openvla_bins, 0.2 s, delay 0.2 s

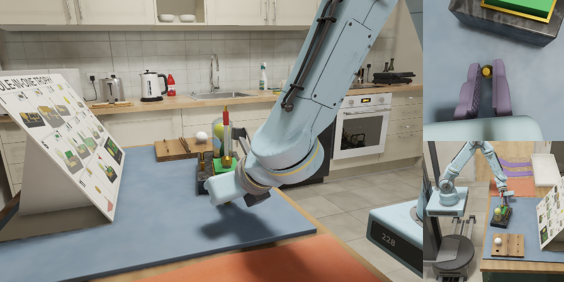R 39 107 529, -35 50 79, 86 -17 49, 14. Base. Camera 279, -4 -96 -27

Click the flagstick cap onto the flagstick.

129 92 131 128 128 128 0 128 128 128
